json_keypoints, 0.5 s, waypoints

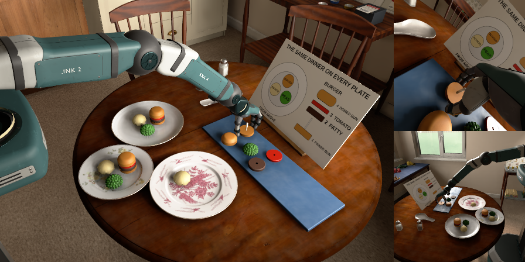R 788 37 29, 0 0 -100, 100 3 0, 62, tips 15 8 124, 24 86 126, 7 85 126. Base. Camera 115 -616 817, 43 62 -65, 82 -57 0
{"arm": {"points": [788.2, 37.2, 149.2, 747.2, 35.8, 29.3, 829.0, 38.4, 29.2], "thumb": [14.9, 8.5, 124.5], "index": [24.1, 85.6, 125.7], "middle": [6.7, 85.1, 125.6]}, "base": [0.0, 0.0, 0.000]}

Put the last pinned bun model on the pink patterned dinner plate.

{"arm": {"points": [788.6, 37.0, 149.1, 753.7, 35.8, 29.1, 823.5, 38.0, 29.2], "thumb": [15.0, 11.4, 124.5], "index": [24.1, 76.9, 125.7], "middle": [6.7, 79.9, 125.7]}}
